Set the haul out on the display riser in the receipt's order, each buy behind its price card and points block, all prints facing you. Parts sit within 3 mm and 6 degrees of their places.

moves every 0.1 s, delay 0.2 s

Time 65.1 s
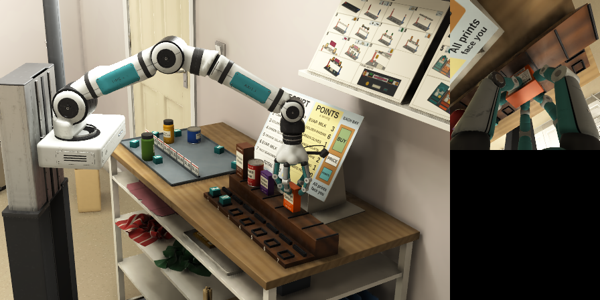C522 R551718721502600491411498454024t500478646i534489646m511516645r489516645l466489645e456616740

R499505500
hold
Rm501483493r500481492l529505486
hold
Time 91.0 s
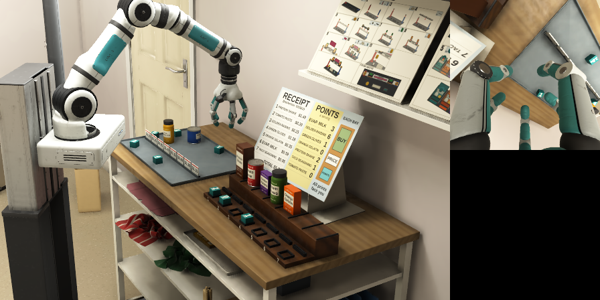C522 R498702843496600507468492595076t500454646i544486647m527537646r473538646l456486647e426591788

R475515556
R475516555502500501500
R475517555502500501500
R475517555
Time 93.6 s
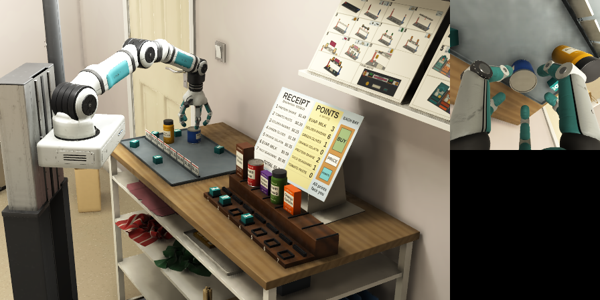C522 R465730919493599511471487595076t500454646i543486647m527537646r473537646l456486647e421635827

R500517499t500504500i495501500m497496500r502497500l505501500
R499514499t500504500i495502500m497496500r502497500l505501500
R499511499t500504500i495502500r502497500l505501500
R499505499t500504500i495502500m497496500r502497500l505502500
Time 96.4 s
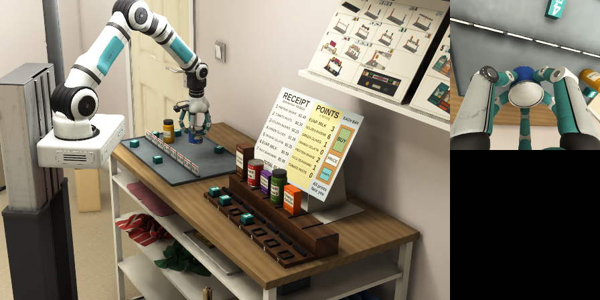C522 R471720862498600509527492596052t500466646i533489646m521528646r480527646l469490646e419591795

R515483437498519500500
R517484438498519500500
R519484438498519500500
R520484439498519500500
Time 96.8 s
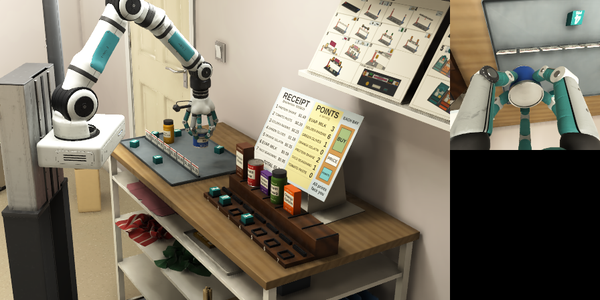C522 R478713834500600508553494584052t500466646i533489646m521528646r480527646l469490646e417582780

R521484439498520500500
R523484439498520499500
R526485440498519499500
R527485441498519499500
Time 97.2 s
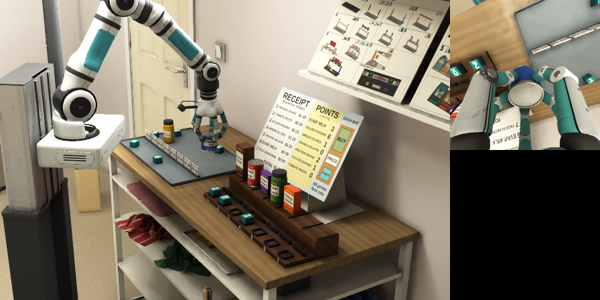C522 R487707808502600505576495565052t500466646i533489646m521528646r481527646l469490646e415578769

R529485442498519499500
R530485442499519498500m484479488r516478487
R532486442499520498500
R533487443499520499500
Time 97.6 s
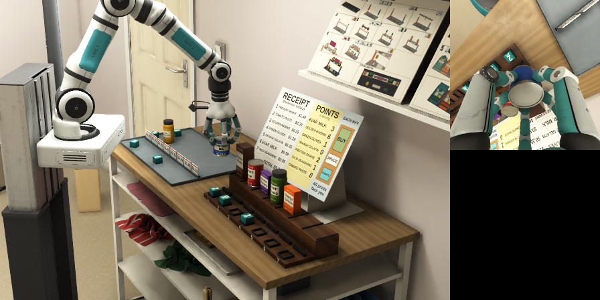C522 R499701782504600503591495541052t500466646i533489646m521528646r481527646l469490646e417578760

R534488444499519499500
R535489444499519498500
R536489445499519498500i474510488
R538490446500519498500
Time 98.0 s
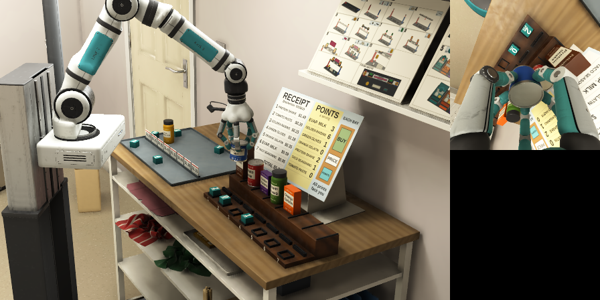C522 R514696757507600501599493512052t500466646i533489646m520528646r480527646l469490646e424581753

R539492448500519497500
R540494448500518497500
R541497449500518497500
R541500451500518497500
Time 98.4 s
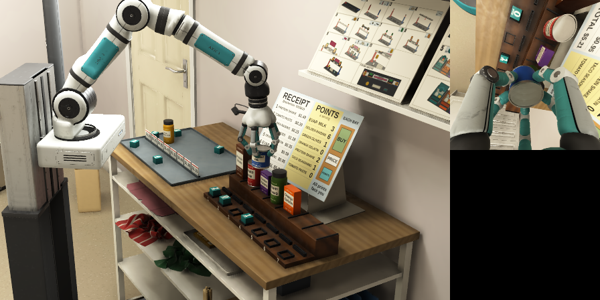C522 R532692734509600499598491483052t500466646i533490646m520528646r480527646l469490646e435589745

R539506455500517498500
R535511460500515498500
R529518468500512497500
R522524476500509497500
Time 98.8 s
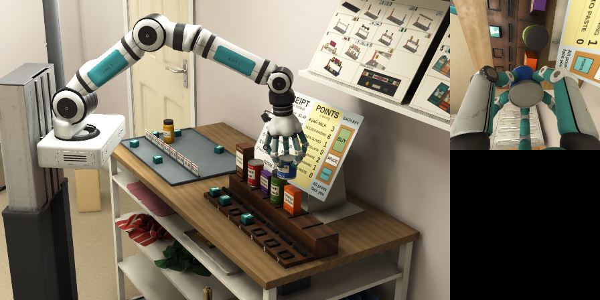C522 R550694714511599497590489458052t500466646i533490646m520528646r480527646l469490646e449606736

R515532485500506498500
R509537491500503499500
R504535496500501499500
R501530499
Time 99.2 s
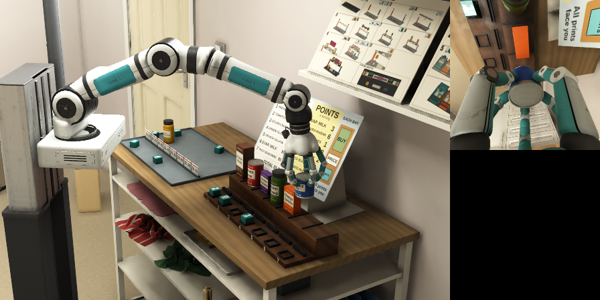C522 R560707704513599496584487447052t500466646i533490646m520528646r480527646l469490646e456620732

R499522501
R498515501t500520491m485479489r516478488l526509487
R498506500
R499501500
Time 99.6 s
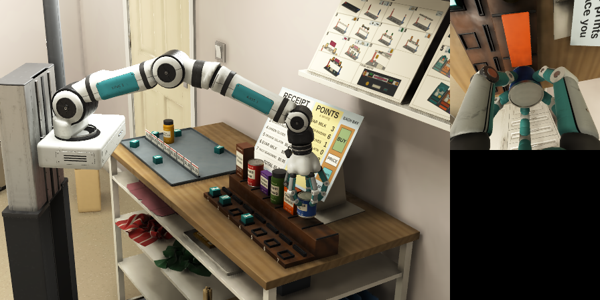C522 R561719703513599496583487446052t500466646i533490646m520528646r480527646l469490646e458625731

hold
R499498500500501500500
hold
hold
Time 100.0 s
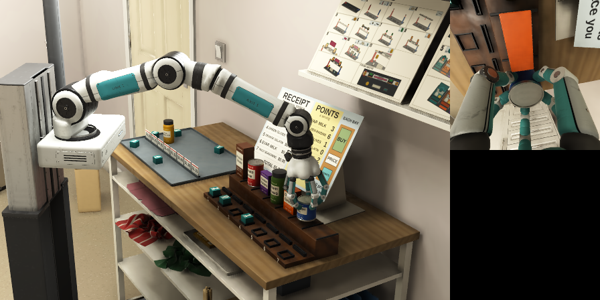C522 R561721703513599496583487446052t500467646i533490646m520528646r480527646l469490646e459625731

hold
hold
R498499500
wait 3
R498500500
R498503500501500501500
R498505500
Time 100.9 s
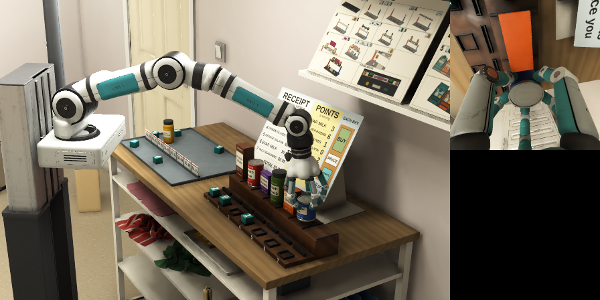C522 R560721703513599496583487446052t500467646i533490646m520528646r480527646l469490646e459625731

R499506500
R498505500
R498503500
hold
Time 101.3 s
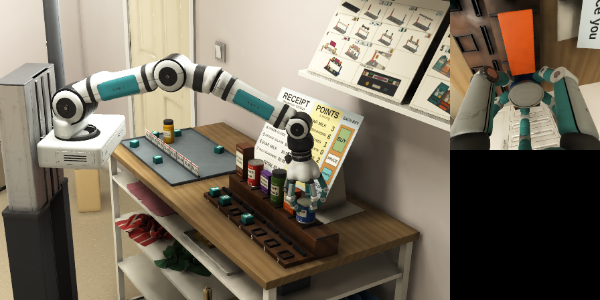C522 R560724703512599497583488445052t500467646i533490646m520528646r480527646l469490646e459627731

hold
R499500500t500510496i486505495m492489495r508489495l514505494
R499501500t500499500i499500500m500499500r500499500l501500500
R499500500i501500500m500501500r500501500l499500500
R499499500
R499499500t500500499m500501500r500501500
R499496500t500499500i501500500l499500500
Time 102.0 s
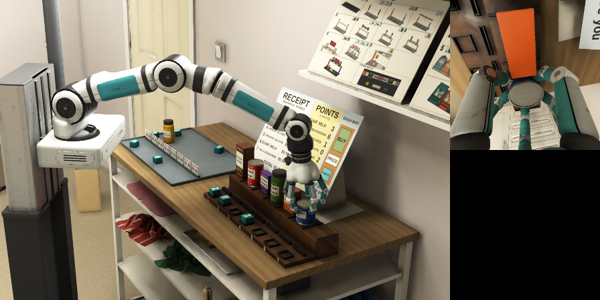C522 R560724704512599497583488445056t500465647i535489647m521530646r479529647l467490646e459628731

R498489500t500495500i504499500m503503500r497504500l496498500
R498479500t500493500i507498500m505506500r495506500l493497500
R497469502t500495500i505498500m504504500
R496462506501499500500m502502500r498503500
R492463513500496500500i500499500m500499500
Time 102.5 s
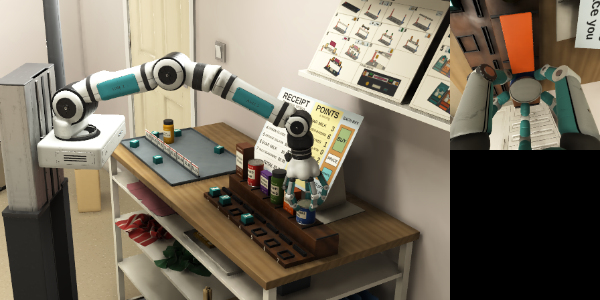C522 R560718704512599497583488445066t500459646i539488647m524534646r476533647l462488646e458623731

R486467521500494500500r500499500
R480473532499492499500l500500501
R475479542499489499500r500499500
R470485552499487499500
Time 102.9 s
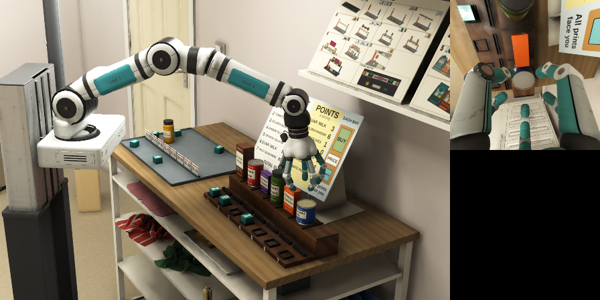C522 R556703711513599497586487451069t500458646i540487647m525534646r475535647l460487646e451608736

R467490556499485499500
R465494558499484499500
R466497558499485499500
R466499558499485499500
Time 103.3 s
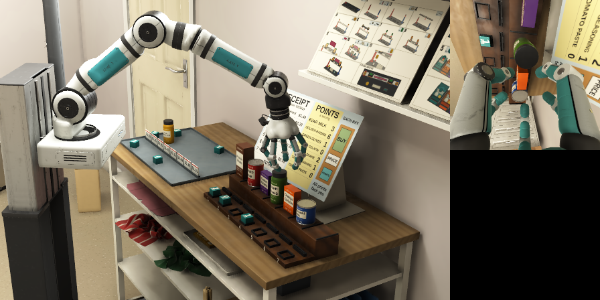C522 R543698734516599498594484471068t500458646i540487647m525534646r475534647l460487647e438592747

R466501557498485499500
R466502557498485499500
R466502558499484499500
R466503557499484499500
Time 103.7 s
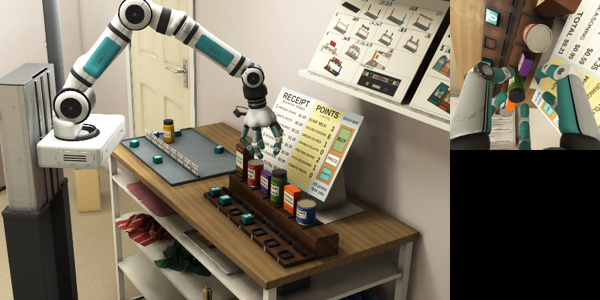C522 R528698760519598499598481494068t500458646i540487647m525534646r475534647l460487647e427583757

R465504557498485498500
R465504557498485498500
R466504557498485498500
R467505557498485499500
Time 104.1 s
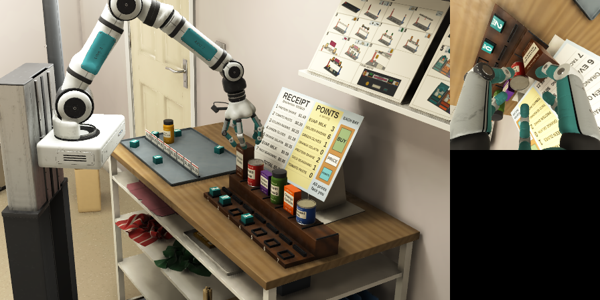C522 R513700786522598500596479518068t500458646i540487647m525534646r475534647l460487647e418579765

R466505558498485499500
R466505558498485498500
R466505557498485498500
R466506556498485498500
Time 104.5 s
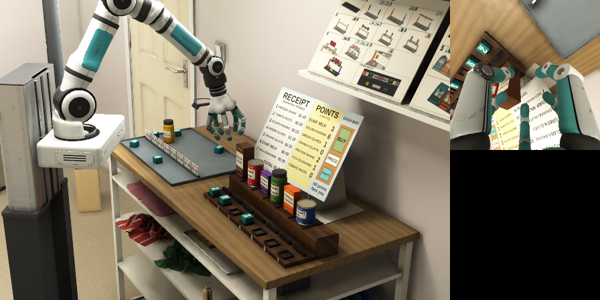C522 R498702812524597501589477540068t500458646i540487647m525534646r475534647l460487647e413578773

R466506557497485498500
R466506557497485498500
R466507557497485498500
R466507557497485498500
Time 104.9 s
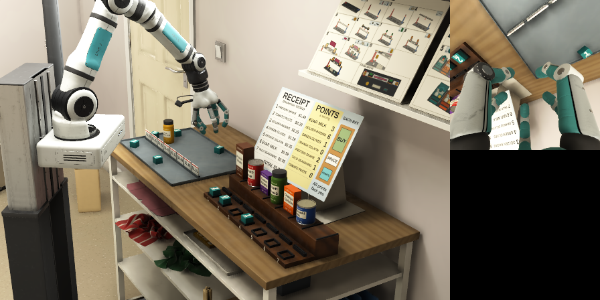C522 R483705838527596502576477560068t500458646i540487647m525534646r475534647l460487647e409580783

R466506557497485498500
R466506557497485498500
R467507557497485498500
R467507557497485498500
